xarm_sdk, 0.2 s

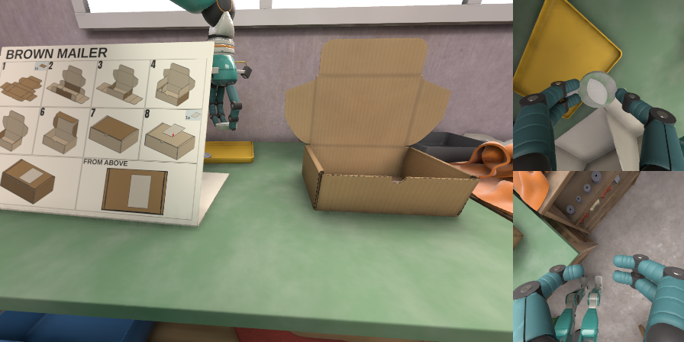R 515 -227 1001, 26 6 -96, -3 -100 -8, 36, tips 0 -27 130, 12 26 131, -12 26 131. L 466 482 962, 1 0 -100, -12 -99 0, 49, tips 0 32 145, 12 -34 147, -12 -33 146. Base. Head 46 24. Camera 172 66 1049, 64 65 -41, 72 -70 0
right.set_servo_cartesian([514.9, -226.5, 1000.7, -175.5, -14.8, -3.1])
right.set_gripper_position(244)
right.move_thumb(0.0, -27.3, 129.6)
right.move_index(11.5, 26.1, 130.6)
right.move_middle(-11.5, 26.0, 130.5)
left.set_servo_cartesian([466.0, 481.8, 962.4, -179.9, -0.4, -7.1])
left.set_gripper_position(327)
left.move_thumb(0.0, 32.4, 145.2)
left.move_index(11.5, -33.8, 146.8)
left.move_middle(-11.5, -32.7, 146.2)
base.move(0.0, 0.0, 0.0)
head.move(45.8, 24.2)

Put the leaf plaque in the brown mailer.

right.set_servo_cartesian([514.9, -226.8, 999.6, -175.5, -14.8, -3.1])
right.set_gripper_position(242)
right.move_thumb(0.0, -27.2, 129.6)
right.move_index(11.5, 25.8, 130.5)
right.move_middle(-11.5, 26.4, 131.1)
left.set_servo_cartesian([458.6, 422.6, 971.8, -180.3, 0.0, -4.9])
left.set_gripper_position(228)
left.move_thumb(0.0, 21.7, 143.1)
left.move_index(11.5, -23.4, 145.3)
left.move_middle(-11.5, -25.6, 145.2)
